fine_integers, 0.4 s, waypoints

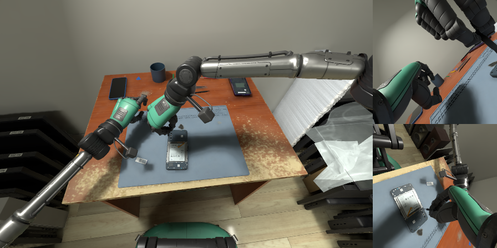R 436 63 846, 24 -7 -97, -44 88 -17, 0, tips 15 36 125, 21 47 122, 4 52 123, -9 33 67, -19 34 62. L 555 162 822, 74 -24 -63, -53 37 -76, 11, tips 17 -29 106, 18 -65 108, 7 -44 74, -10 -40 66, -21 -39 60. Base. Head 0 44. Camera 148 0 1258, 60 0 -80, 0 -100 0
43553,6264,84607,-6967,28331,-1806,0,1532,3613,12483,2102,4727,12207,416,5167,12294,-871,3283,6718,-1948,3381,6221,55500,16235,82206,-12325,20819,-8623,1061,1738,-2859,10626,1781,-6477,10775,654,-4362,7402,-957,-4005,6592,-2085,-3922,5966,0,0,0,25,7664

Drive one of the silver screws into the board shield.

43689,6240,84932,-9557,27467,-1494,0,1482,4098,12345,2084,4586,12095,444,4997,12247,-875,3195,6782,-1897,3340,6252,55498,16238,82207,-12439,20849,-8690,1114,1728,-2803,10649,1800,-6473,10777,654,-4367,7417,-962,-3998,6584,-2061,-3925,5979,-6,3,2,38,7662
